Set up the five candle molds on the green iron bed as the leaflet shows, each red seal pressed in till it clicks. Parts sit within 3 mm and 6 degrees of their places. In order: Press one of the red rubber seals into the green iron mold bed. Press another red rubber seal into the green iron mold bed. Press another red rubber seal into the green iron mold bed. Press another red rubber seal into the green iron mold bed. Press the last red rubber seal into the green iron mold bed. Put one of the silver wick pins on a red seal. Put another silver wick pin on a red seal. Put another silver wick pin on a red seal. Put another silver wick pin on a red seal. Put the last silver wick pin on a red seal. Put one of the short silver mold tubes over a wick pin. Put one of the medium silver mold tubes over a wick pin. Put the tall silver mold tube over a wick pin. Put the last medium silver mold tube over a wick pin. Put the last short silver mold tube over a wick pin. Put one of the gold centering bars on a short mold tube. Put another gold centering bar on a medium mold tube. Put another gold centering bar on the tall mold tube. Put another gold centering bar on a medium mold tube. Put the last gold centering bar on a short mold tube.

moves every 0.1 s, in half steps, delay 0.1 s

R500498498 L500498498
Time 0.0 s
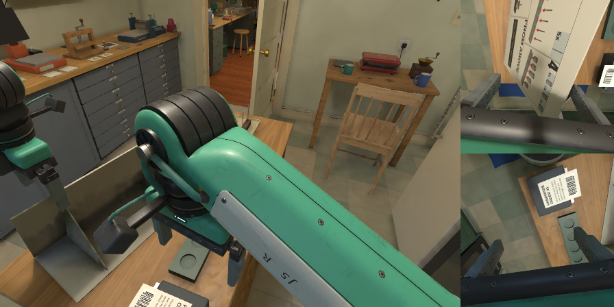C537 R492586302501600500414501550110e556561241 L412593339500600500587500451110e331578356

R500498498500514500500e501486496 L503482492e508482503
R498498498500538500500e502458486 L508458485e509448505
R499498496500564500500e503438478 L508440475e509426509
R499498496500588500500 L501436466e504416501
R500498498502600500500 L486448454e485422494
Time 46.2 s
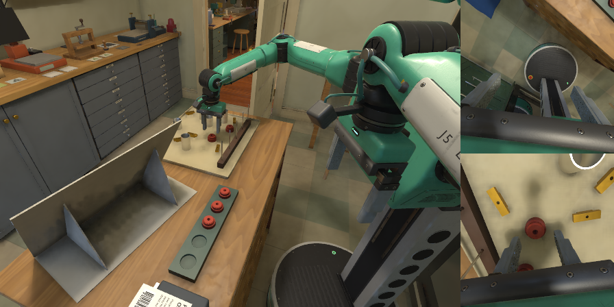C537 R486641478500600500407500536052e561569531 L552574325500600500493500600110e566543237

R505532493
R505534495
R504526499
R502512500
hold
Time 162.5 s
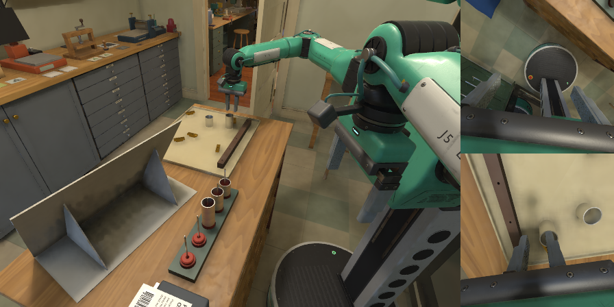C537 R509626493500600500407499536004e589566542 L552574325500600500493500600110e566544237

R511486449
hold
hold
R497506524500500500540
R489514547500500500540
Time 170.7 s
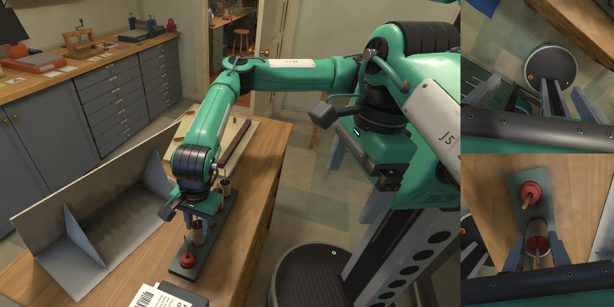C537 R484636351499600500407499536035e510567439 L552574324500600500493500600110e566543237

hold
R502506502500500500522
hold
hold
hold
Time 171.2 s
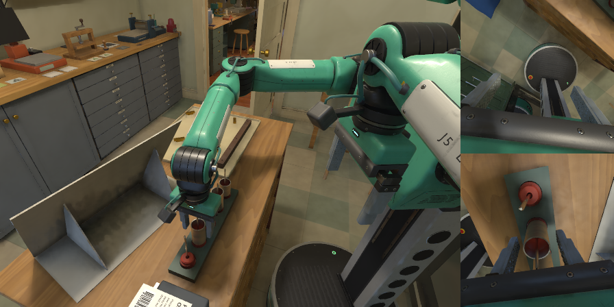C537 R484637351499600501407499536057e510567439 L552574324500600500493500600110e566543237

R504476503
R504442503
R501412504
R503394505
R512396518
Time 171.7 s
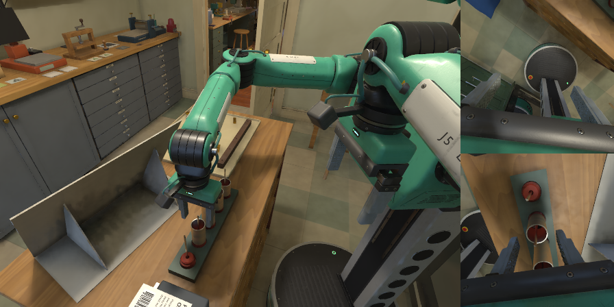C537 R484621351499600500407499536057e510559441 L552574324500600500493500600110e566543237

R525402536
R538428562
R549462586
R549492600
R544506605
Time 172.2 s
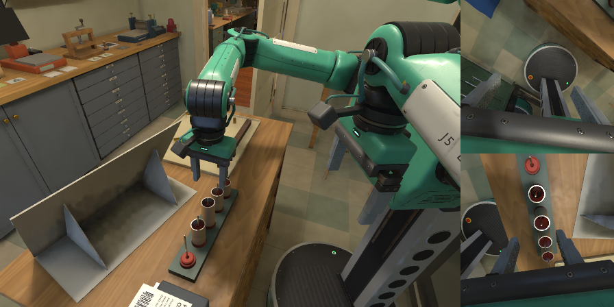C537 R493606366499600500407499536057e512550454 L552574324500600500493500600110e566543237

R537512608500500498500
R531514609e530506603
R525514613e538506606
R518514614e542512601
R512516613e548518602
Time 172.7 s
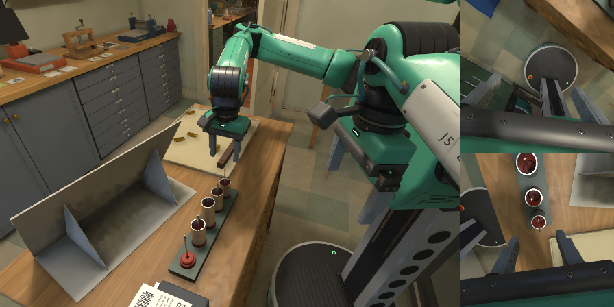C537 R501610397499600500407499536057e522552488 L552574324500600500493500600110e566544237

R508516614e555518599
R502514615e561516595
R498512613e564516588
R496512613e566516578
R493514610e565516568
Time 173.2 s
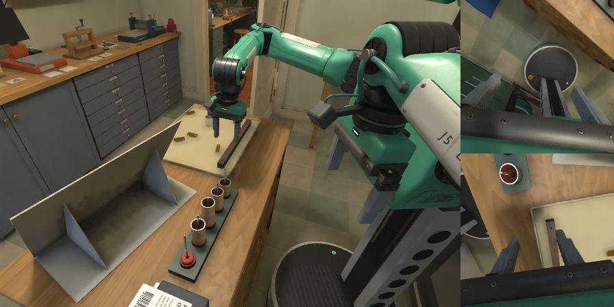C537 R501613428500600500407500536057e539556513 L552574325500600500493500600110e566543237

R489514609e568514564
R484512611
R482512611
R480514610
R479512608
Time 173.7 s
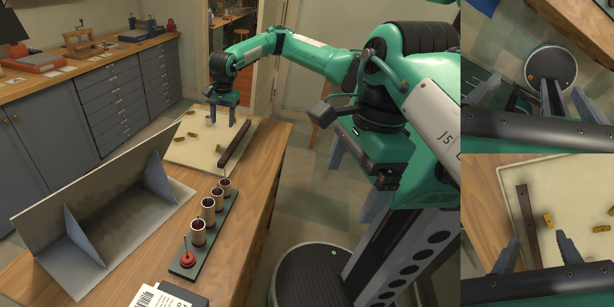C537 R498617454500600500407500536057e554560526 L552574325500600500493500600110e566544237

R477510608
R475512608e545504525
R473512607
R471512605
R469514607
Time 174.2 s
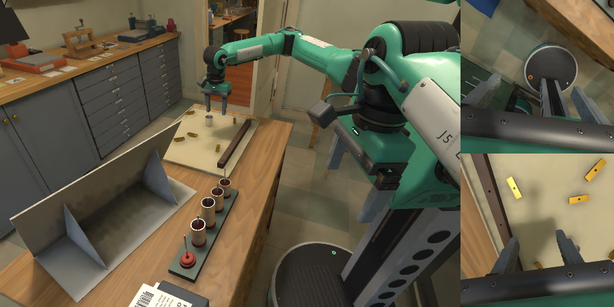C537 R490621486500600500407501536057e569563535 L552574325500600500493500600110e566544237

R467524602
R470538595
R475554575
R485564546
R493552519
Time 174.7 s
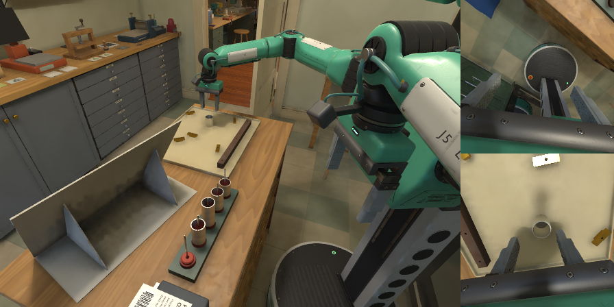C537 R483632508501600499407501536057e571566536 L552574325500600500493500600110e566544237

R499524504
hold
hold
R502498498
hold
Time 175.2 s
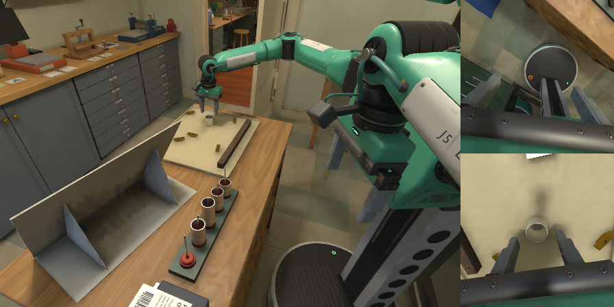C537 R482637509500600500407500536057e571567536 L552574325500600500493500600110e566544237

hold
R503498494
hold
hold
hold
R500518498e492496499
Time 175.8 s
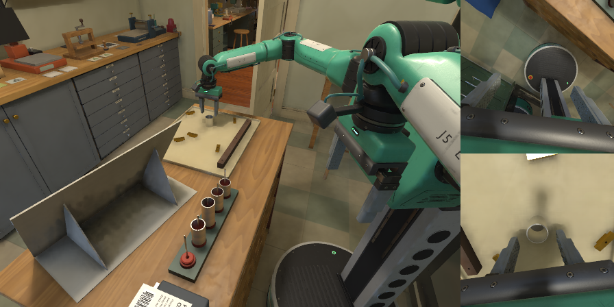C537 R482637509500600500407500536057e570568536 L552574325500600500493500600110e566544237

R501538496
R501540496
R502532498
R502516498
hold
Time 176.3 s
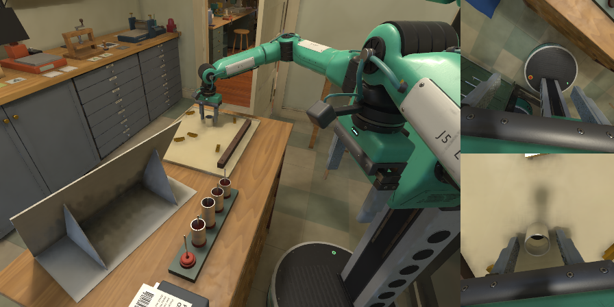C537 R482646509500600500407500536057e569568535 L552574325500600500493500600110e566544237

R502498498
hold
R502498498500500500460
R502496498500500500460
R502496498500500502460
R502496498500500502490
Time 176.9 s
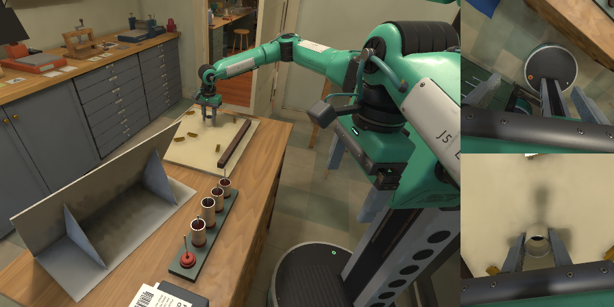C537 R482646508500600500407500536036e569569535 L552574325500600500493500600110e566544237

R504492499500500500490
R514468490500500500490
R526440475
R547432454
R564442434
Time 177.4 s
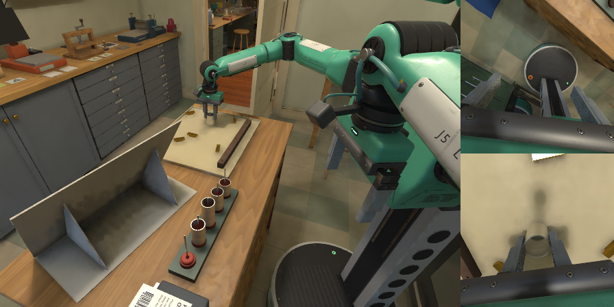C537 R486638505499600500407499536036e574567537 L552574325500600500493500600110e566544237

R570456421
R567466412500500498500
R562472406
R554474401e483488492
R547478396
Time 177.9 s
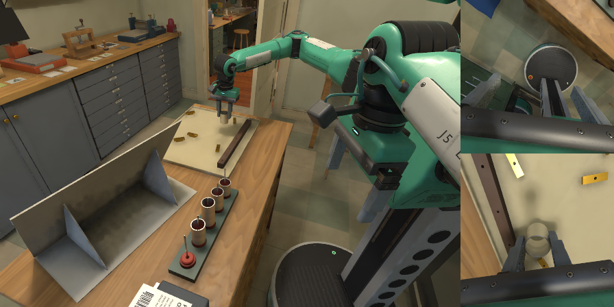C537 R501629486499600500407499536036e578566538 L552574325500600500493500600110e566544237

R542478391
R534478390
R526478389
R518478387
R512478387e409480443
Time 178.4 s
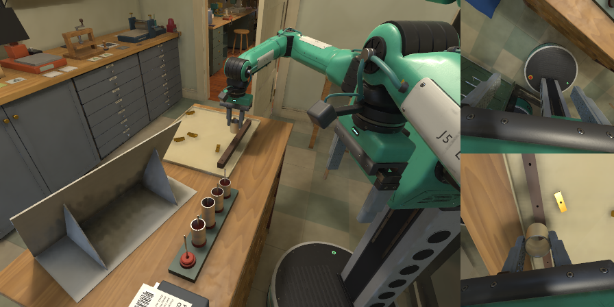C537 R511623457500600501407499536036e564563533 L552574325500600500493500600110e566544237

R506478386e406476434
R500478387
R493478390
R491478390
R485478389
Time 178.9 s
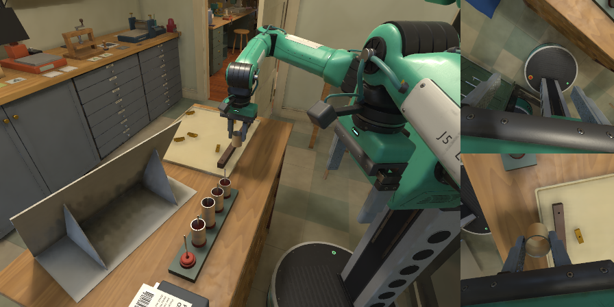C537 R511618427500600501407500536036e540558515 L552574324500600500493500600110e566544237

R481478390e429480405
R479478392e436480398
R475478391e444482399
R471478393498500500500
R466478394
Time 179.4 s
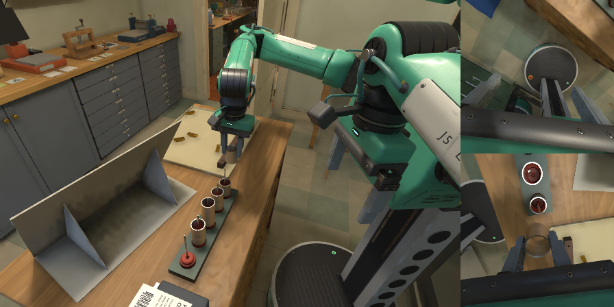C537 R504612395500600501407500536036e519553483 L552574324500600500493500600110e566543237

R464480396
R464480398
R462478400
R458478399
R456482399
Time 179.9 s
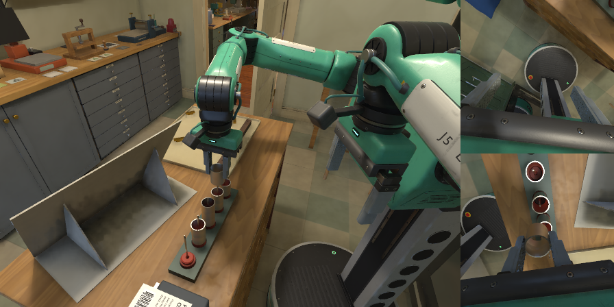C537 R495607370501600500407500536036e513551461 L552574324500600500493500600110e566543237

R453488403
R451498402
R453512406
R461536430
R474550456
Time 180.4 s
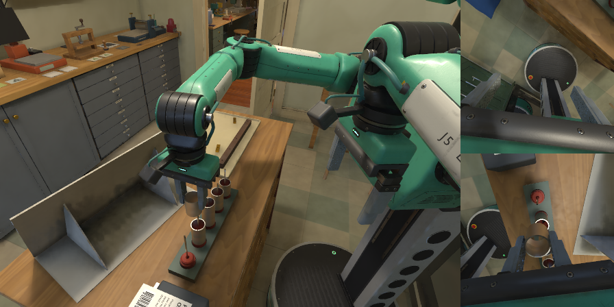C537 R483606342501600500407501536036e512552431 L552574324500600500493500600110e566543237

R486534484
hold
hold
hold
R502500502
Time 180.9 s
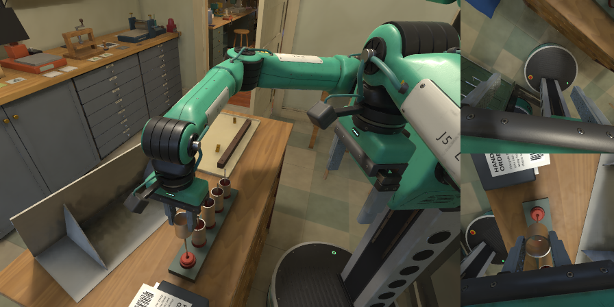C537 R479612336500600500407500536036e512557424 L552574324500600500493500600110e566543237

hold
R501500504
hold
hold
R501498504
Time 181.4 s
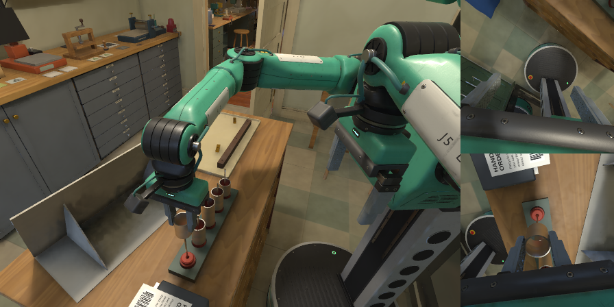C537 R479613337500600500407500536036e512557424 L552574324500600500493500600110e566543237

hold
hold
R504524503
R504552501
R504578501
R502586500
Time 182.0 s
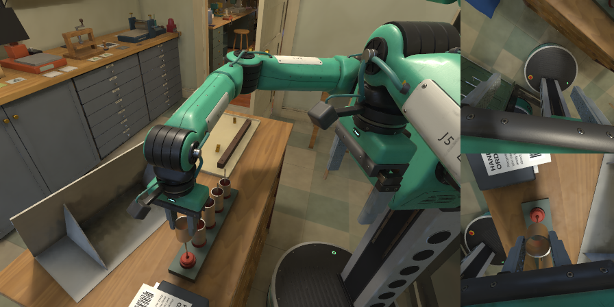C537 R479618337500600500407500536036e512560424 L552574324500600500493500600110e566543237

R504584503
R502570502
R502544502
R504526503
R504516503
